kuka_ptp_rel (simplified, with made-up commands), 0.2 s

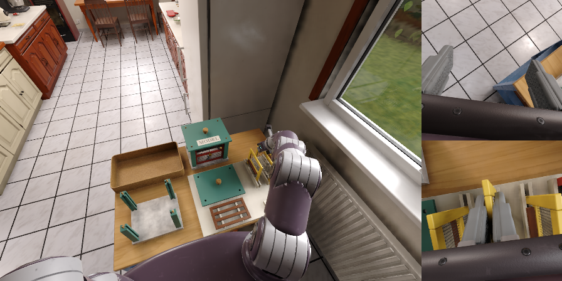R joints 37 64 46 26 39 27 109, 562 -489 935, 48 0 -88, 1 -100 1, 10. L joints 104 -6 52 137 125 45 -4, 133 437 1121, 47 49 -73, 72 -69 0, 94. Torso joints 892. Base. Camera 16 -24 1765, 63 -19 -75, -29 -96 0

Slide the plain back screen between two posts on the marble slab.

R: PTP_REL {A1 0.04, A2 -0.36, A3 0.24, A4 0.15, A5 0.06, A6 -0.01, A7 -0.09}
R: GRIP(0.0)
